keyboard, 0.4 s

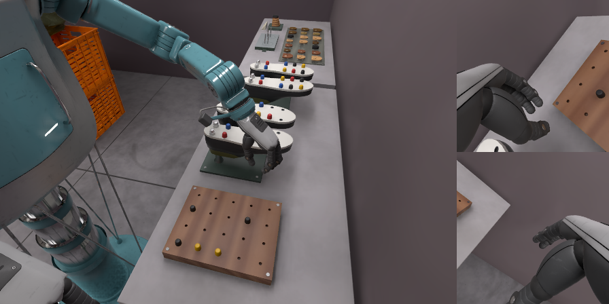R -199 346 96, 0 100 0, 94 0 -34, 96, tips 15 -12 123, 21 106 124, 4 106 125. L 71 467 456, 0 100 0, -87 0 50, 22, tips 15 -28 124, 24 -65 125, 6 -65 125. Base. Camera 586, -1 68 73, 100 1 0

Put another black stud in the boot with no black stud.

L> a23 f55 s68 e7
